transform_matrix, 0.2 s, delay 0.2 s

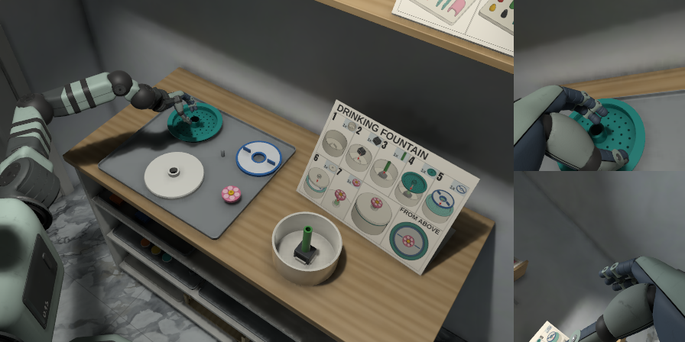R 445 -334 341, 54 83 16, 83 -55 4, 81, tips 13 -10 103, 18 89 104, 3 90 105, -11 90 102. L 395 647 126, 51 -11 -86, -20 -98 1, 44, tips 12 -11 105, 20 -67 105, 5 -68 106, -8 -34 55. Camera 503 -506 1193, 5 65 -76, 100 -8 0
right matrix: -0.116 0.833 0.541 0.445 -0.111 -0.553 0.826 -0.334 0.987 0.036 0.156 0.341; gripper: 0.081; thumb: 0.013 -0.010 0.103; index: 0.018 0.089 0.104; middle: 0.003 0.090 0.105; ring: -0.011 0.090 0.102
left matrix: 0.840 -0.197 0.506 0.395 -0.165 -0.980 -0.107 0.647 0.517 0.007 -0.856 0.126; gripper: 0.044; thumb: 0.012 -0.011 0.105; index: 0.020 -0.067 0.105; middle: 0.005 -0.068 0.106; ring: -0.008 -0.034 0.055

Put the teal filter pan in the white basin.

right matrix: -0.117 0.832 0.542 0.444 -0.111 -0.553 0.826 -0.334 0.987 0.036 0.157 0.341
left matrix: 0.853 -0.064 0.518 0.361 -0.052 -0.998 -0.038 0.718 0.519 0.006 -0.855 0.094; thumb: 0.013 -0.011 0.105; index: 0.019 -0.068 0.105; middle: 0.005 -0.068 0.105
